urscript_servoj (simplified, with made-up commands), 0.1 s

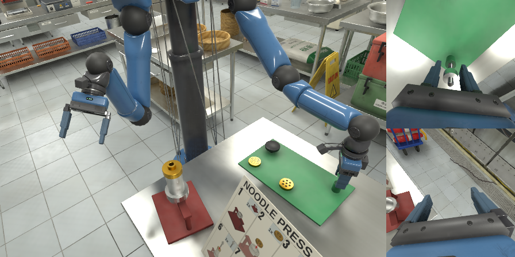R joints 30 18 143 0 -109 153, 482 -448 336, 68 -40 -62, -21 -91 35, 94. L joints 10 48 46 0 -94 42, 687 320 69, 0 0 -100, -78 62 -1, 45. Torso joints 654. Base. Camera 1092 -248 780, -76 15 -63, 27 96 -9
right: servoj([0.5241, 0.3220, 2.4885, -0.0011, -1.9034, 2.6769])
right: rq_move(0)
left: servoj([0.1706, 0.8443, 0.8041, 0.0030, -1.6439, 0.7280])
left: rq_move(132)
set_torso([0.654])
set_base([0.000, 0.000, 0.0000])

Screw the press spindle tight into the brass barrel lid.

left: servoj([0.1709, 0.8401, 0.8022, 0.0031, -1.6364, 0.7274])
set_base([0.000, 0.000, 0.0001])
